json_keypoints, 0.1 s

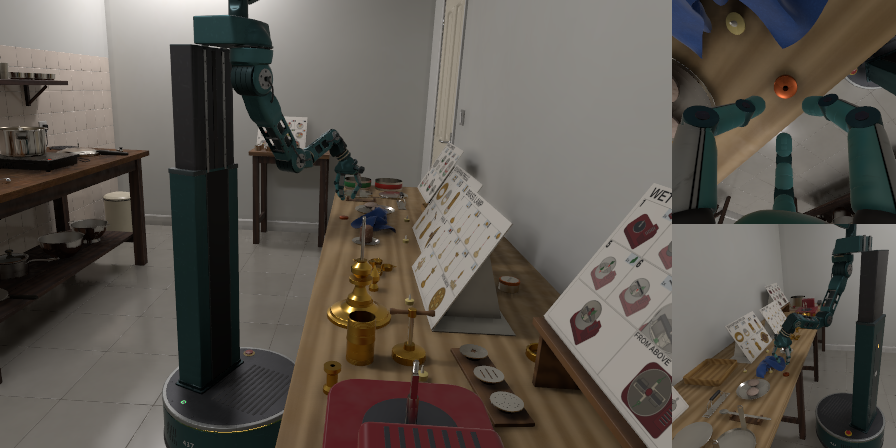R 184 504 101, 0 0 -100, -80 -60 0, 43, tips 0 -30 153, 26 15 152, -26 15 152. Base. Camera 1040 -1343 535, -42 87 -26, 89 44 4
{"arm": {"points": [183.8, 504.0, 221.1, 209.6, 522.9, 101.2, 158.8, 485.2, 101.0], "thumb": [0.0, -30.4, 152.8], "index": [25.8, 14.9, 152.4], "middle": [-25.6, 14.8, 152.3]}, "base": [0.0, 0.0, 0.000]}

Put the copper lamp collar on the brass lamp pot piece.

{"arm": {"points": [184.1, 503.3, 215.6, 209.8, 522.6, 95.7, 158.8, 484.7, 95.5], "thumb": [0.0, -30.9, 152.3], "index": [25.4, 14.3, 152.0], "middle": [-25.2, 14.2, 152.0]}, "base": [-0.2, 0.0, 0.000]}
